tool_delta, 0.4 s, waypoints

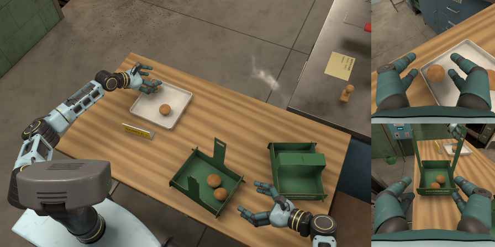R 169 988 342, -74 40 54, 59 0 81, 79, tips 18 -48 131, 19 48 131, -19 48 131, -19 -48 132. L -173 1071 899, 68 54 49, 50 15 -86, 64, tips 19 40 131, 19 -40 131, -19 -40 131, -19 40 131. Base. Camera 1159, -3 85 53, 100 3 0

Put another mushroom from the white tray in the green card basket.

R500500500500500500501t500501500i500500499m500501499r500500500 L473506531500500500501t500501500i500500500m500500500 B500500500
